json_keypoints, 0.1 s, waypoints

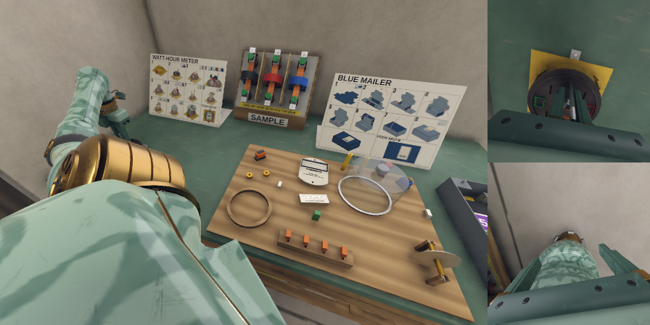R 167 -253 440, -1 0 -100, -63 -78 0, 110. L 18 794 949, 0 0 -100, 64 -77 0, 16. Base. Head 58 44. Camera 112 71 1368, 38 61 -69, 85 -52 0
{"right": {"points": [168.2, -253.1, 560.4, 208.0, -202.3, 440.1, 126.3, -303.4, 440.6]}, "left": {"points": [18.0, 794.3, 1068.6, 29.4, 779.9, 948.6, 6.4, 807.5, 948.5]}, "base": [0.0, 0.0, 0.000], "head": [1.019, 0.767]}

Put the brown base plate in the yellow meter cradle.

{"right": {"points": [168.8, -253.9, 560.2, 208.6, -203.0, 440.0, 126.9, -304.1, 440.5]}, "left": {"points": [18.4, 793.9, 1066.1, 25.4, 785.8, 946.2, 12.6, 801.2, 946.1]}, "base": [-0.1, 0.2, 0.000], "head": [1.016, 0.767]}
